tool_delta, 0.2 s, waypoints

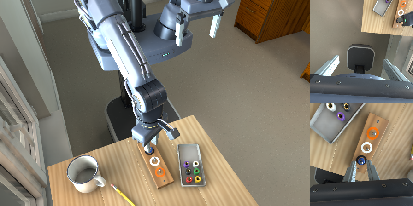R -3 640 398, 2 100 -1, -64 0 -77, 26. L 133 384 621, 0 100 0, -91 0 -41, 110. Camera 701, 1 74 67, 100 -2 0

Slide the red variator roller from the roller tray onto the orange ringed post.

R535499494501510500500 L500500500
